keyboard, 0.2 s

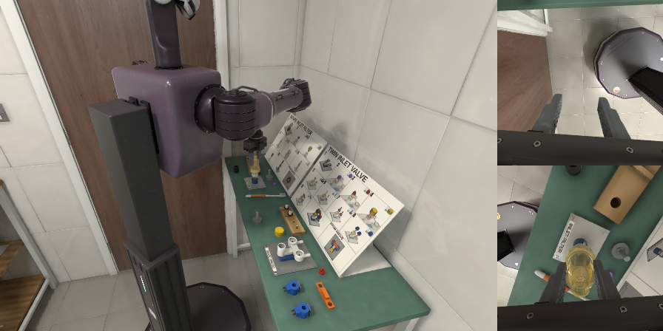R 31 577 1069, 0 100 0, 74 0 67, 34. L -227 579 1064, 0 100 0, 10 0 -100, 47. Base. Camera 701, 0 49 87, 100 0 0

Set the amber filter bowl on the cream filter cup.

R> e22 x34
